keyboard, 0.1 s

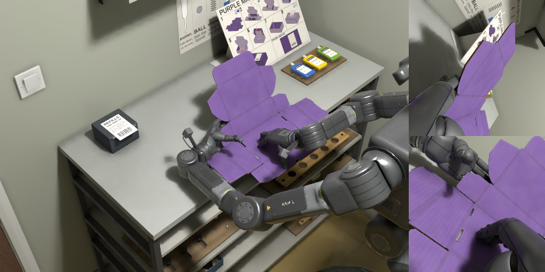R 193 1269 1250, -12 98 13, -65 -18 74, 96, tips 15 -8 124, 21 103 125, 3 104 123, -12 105 122, -28 103 103. L 78 1179 1301, 96 -16 23, 19 -20 -96, 96, tips 15 36 106, 21 -132 106, 4 -130 108, -13 -131 104, -30 -123 86. Base. Camera 2177, -2 68 73, 100 3 0

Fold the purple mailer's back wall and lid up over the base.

R> k2 l2 x1 L> d2 f5 s4 e1 j4 index 0 1 0
